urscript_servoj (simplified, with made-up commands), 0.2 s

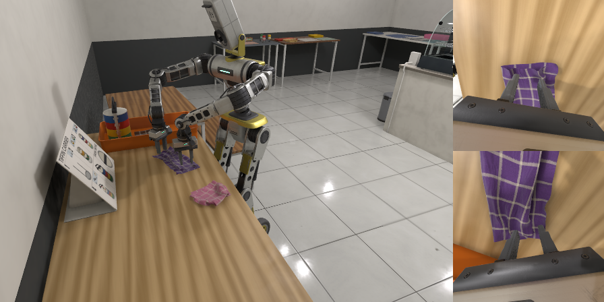R joints 80 23 -105 79 84 -70 -48, 484 -99 43, 0 0 -100, 96 29 0, 39. L joints 88 21 -116 84 91 -63 127, 468 93 44, 0 0 -100, 90 -44 0, 39. Torso joints 453. Base. Camera 1171 1106 760, -61 -63 -48, -72 70 0
right: servoj([1.3955, 0.3949, -1.8303, 1.3773, 1.4716, -1.2225, -0.8428])
right: rq_move(165)
left: servoj([1.5277, 0.3666, -2.0315, 1.4586, 1.5838, -1.0934, 2.2169])
left: rq_move(165)
set_torso([0.453])
set_base([0.000, 0.000, 0.0000])

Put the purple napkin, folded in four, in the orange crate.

right: servoj([1.3959, 0.3744, -1.8232, 1.3471, 1.4793, -1.2302, -0.9855])
left: servoj([1.5323, 0.3643, -2.0262, 1.4916, 1.5709, -1.1006, 2.1234])
